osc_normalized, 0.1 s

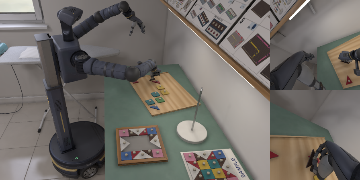R 619 -231 872, 4 2 -100, 80 60 5, 2, tips 17 34 106, 18 58 108, 7 43 65, -10 41 57, -21 40 52. L 539 -91 1218, 0 0 -100, -100 0 0, 96, tips 15 12 123, 21 -106 124, 4 -106 125, -13 -107 122, -28 -104 102. Base. Camera -251 -1422 1740, 42 72 -56, 87 -49 2

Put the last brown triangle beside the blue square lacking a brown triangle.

[-0.101, -0.111, 0.001, 0.009, 0.001, -0.011, 1.00, 0.000, 0.000, 0.000, 0.000, 0.000, 0.000, 0.000, 0.006, -0.009, 0.000, 0.000, 0.000, 0.000, 0.000, 0.000, 0.000, 0.000, 0.000, 0.000, 0.000, 0.000, -1.00, 0.000, 0.000, 0.000, 0.000, 0.000, 0.000, 0.000, 0.000, 0.000, 0.000, 0.000, 0.000, 0.000, 0.000, 0.000, 0.000, 0.000, 0.000]
